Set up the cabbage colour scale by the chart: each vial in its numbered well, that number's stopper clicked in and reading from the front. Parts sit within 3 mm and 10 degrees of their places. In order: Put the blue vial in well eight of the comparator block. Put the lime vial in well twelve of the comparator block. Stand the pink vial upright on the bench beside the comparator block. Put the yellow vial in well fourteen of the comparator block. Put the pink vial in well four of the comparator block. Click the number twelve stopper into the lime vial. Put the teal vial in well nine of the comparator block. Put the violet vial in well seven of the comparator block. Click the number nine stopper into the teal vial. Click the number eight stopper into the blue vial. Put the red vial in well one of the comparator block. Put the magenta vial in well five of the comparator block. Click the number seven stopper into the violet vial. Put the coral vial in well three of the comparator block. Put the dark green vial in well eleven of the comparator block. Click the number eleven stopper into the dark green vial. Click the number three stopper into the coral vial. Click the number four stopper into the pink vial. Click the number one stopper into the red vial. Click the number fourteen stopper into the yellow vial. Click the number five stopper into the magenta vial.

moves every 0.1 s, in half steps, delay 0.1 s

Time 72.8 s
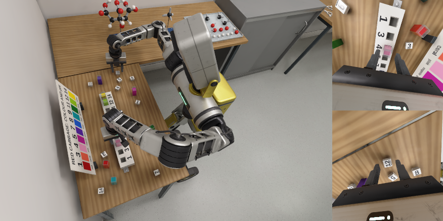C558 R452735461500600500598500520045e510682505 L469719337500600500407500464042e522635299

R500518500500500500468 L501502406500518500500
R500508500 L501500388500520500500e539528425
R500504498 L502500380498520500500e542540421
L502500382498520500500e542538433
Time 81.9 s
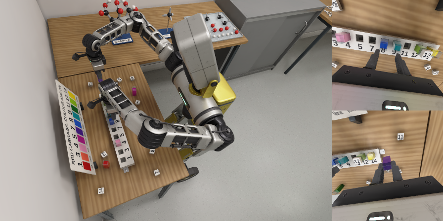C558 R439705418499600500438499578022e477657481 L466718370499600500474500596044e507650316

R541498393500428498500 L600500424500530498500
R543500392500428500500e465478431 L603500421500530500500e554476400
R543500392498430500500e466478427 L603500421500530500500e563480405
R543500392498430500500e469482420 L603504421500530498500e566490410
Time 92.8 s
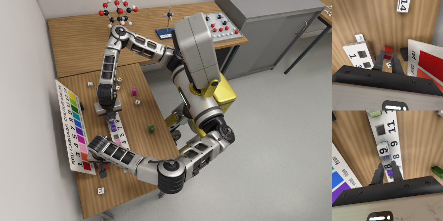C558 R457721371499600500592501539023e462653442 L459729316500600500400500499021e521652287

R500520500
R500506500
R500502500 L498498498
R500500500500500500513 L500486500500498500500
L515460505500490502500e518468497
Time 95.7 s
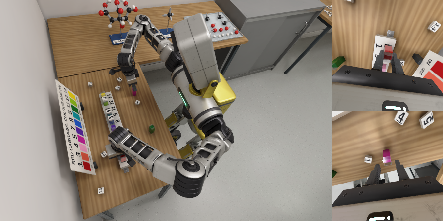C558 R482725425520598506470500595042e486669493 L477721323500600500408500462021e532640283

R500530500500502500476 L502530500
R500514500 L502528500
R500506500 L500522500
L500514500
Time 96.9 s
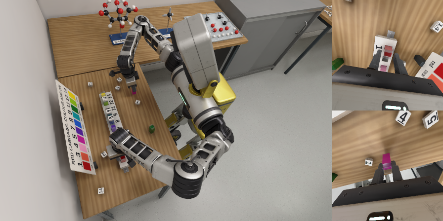C558 R481720423520598505476500597022e484667491 L478719323500600500407500464040e533639283

R484408424500544500500 L537478489506540501500
R479436400502554498500e447442426 L557496481508562500500
R477468388500562498500 L571498478510578500500
R476490384500566500500 L579500477512586498500
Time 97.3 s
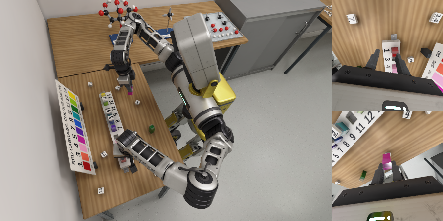C558 R476705400520598497519499598022e474656476 L491716319501600507401500513045e544642274

R476498382498568500500 L583502474511590496500e568532452
R474502383498568500500 L585506474511592494500e566532459
R472502385500568500500 L585514474511590492500e557534467
R472502383500568500500 L579540475509584492500e540538476
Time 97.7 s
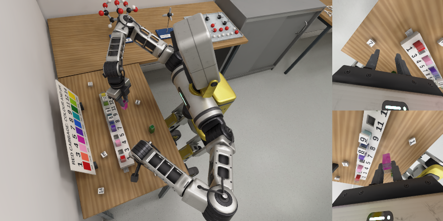C558 R472705379517598489559499581022e467650457 L506718314509599511424500565045e557649265

R472504385498566502500 L569562477507574493500
R472510397498560502500 L550560484505552493500
R475518413498552500500 L531542490501532496500
R482544438498538500500 L513522495500516498500
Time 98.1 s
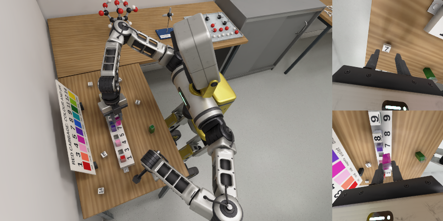C558 R467707357510598482588499548022e464646438 L518729310518598509456500590045e562656261

R489566461500524500500
R493564483
R497546494
R500524500498500502500
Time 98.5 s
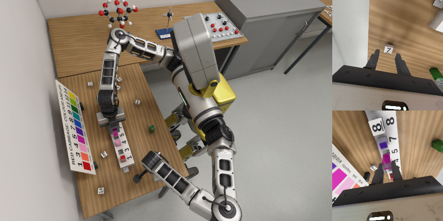C558 R465718351509598481592499539022e463651433 L518730310519598509458500591045e562656261

R500508502
hold
hold
R500508500 L498520500
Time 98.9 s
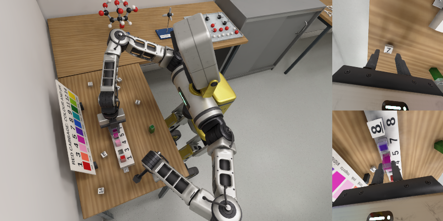C558 R465720352508598481592500539022e463651433 L518730310519598509458500591045e562656261

R500516500 L498538500
R500526500 L498536500
R500530500 L498520500500500500468
R500528502 L500510500
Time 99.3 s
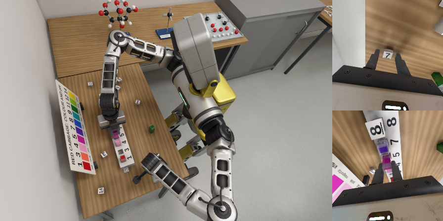C558 R465724351508598481592500539022e462653432 L518736310519598509458500591045e559659261

R500524502
R500514502
R500508500502500500512 L500500500
R498502500
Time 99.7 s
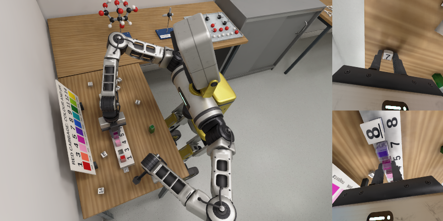C558 R465727351508598481592500539027e462655432 L518737310519598509458500591023e559659261

R498498500
R500490500 L500492500
R500478500 L498480502
R500448500 L491448508e501474506
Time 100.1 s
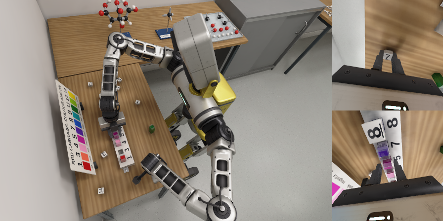C558 R465726352508598481592500539034e462654432 L517735310519598509458500591023e560658261

R500416502 L479420518e488458514
R496398513 L458410538500502500500e460450526
R491396528500502500508 L439422556e432452539
R480406555 L424452569e408462552
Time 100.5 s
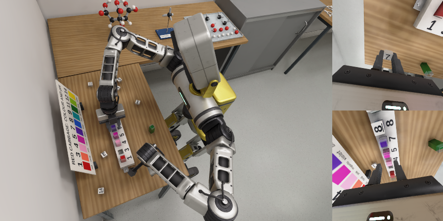C558 R464703356508598481593500538042e465646437 L507716319519598508459500591023e552649267

R470422579502504500500 L417480577500502500500e399476560
R461454597502504500500 L413496580e400488566
R455484606502506502500 L413502580e406498571
R447498606504506501500 L413502580502502502500e413504576
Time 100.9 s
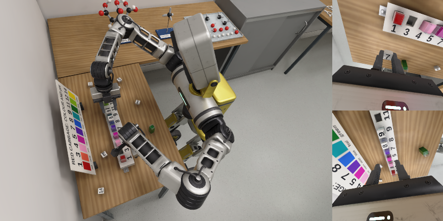C558 R456695374507598481594500535042e468644454 L491715334519598508459501591023e531645280

R439500599504506501500 L413502580e420508580
R432500590502506502500 L411502578
R426502583502506500500 L413502578
R418502574504506499500 L420500572500502500500
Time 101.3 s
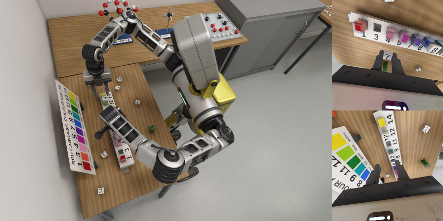C558 R440695395506598483595500530042e471649467 L471715353520598509460500592023e515648299

R410500564504506501500e499506504 L430502562
R404500553e492504487 L449504542
R397502546502504502500e484502468 L468506524
R389502537502506502500 L483504509
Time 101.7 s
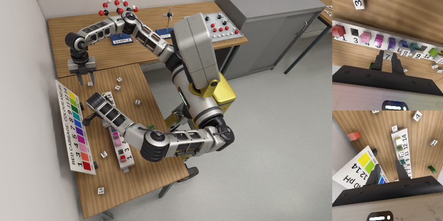C558 R422695406505599484596499528042e470650465 L462716361520598508461500592023e507653312

R386500530505506503500 L494502503
R400504521503506504500
R417508514502504502500
R433522511502504502500
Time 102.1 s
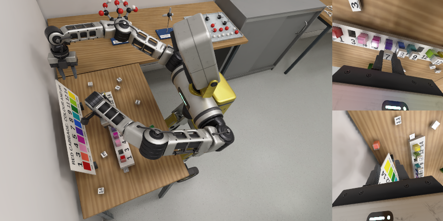C558 R399696411504599486597499524042e464653449 L461716362519598508461500592023e507653313

R450550505
R468578502
R484594501
R496588499
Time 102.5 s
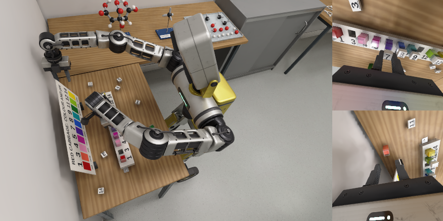C558 R394710412504599487597499523042e460661442 L461716362519598508461500592023e507653313

R500564500
R500536500
R500516498
hold
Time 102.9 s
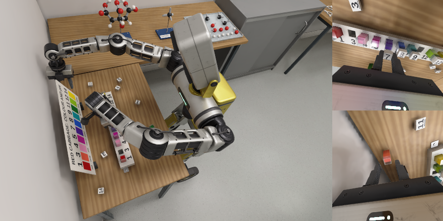C558 R394720412503599487597500523042e460665444 L461716362519598508461500592023e507653313

hold
hold
R500526498 L500508500
R502552498 L498516500
R500552500 L498522500
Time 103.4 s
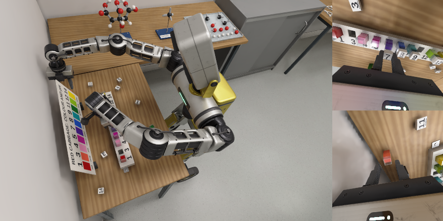C558 R394723412503599486597500523042e460667444 L461717362519598508461500592023e507654313

R500530500500500500476 L500524500
R500512500 L502530502
R500506500 L502534502
L502532502
